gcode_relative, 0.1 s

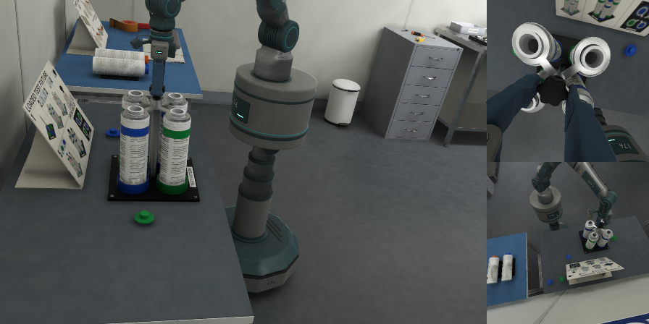R 606 244 1075, 0 0 -100, -39 -92 0, 48. Base. Camera 1080 1515 1584, -48 -74 -48, -87 47 15

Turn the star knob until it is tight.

G91 G1 X-1.6 Y0.6 Z0.0 A0.0 B0.0 C-4.5 S38.9
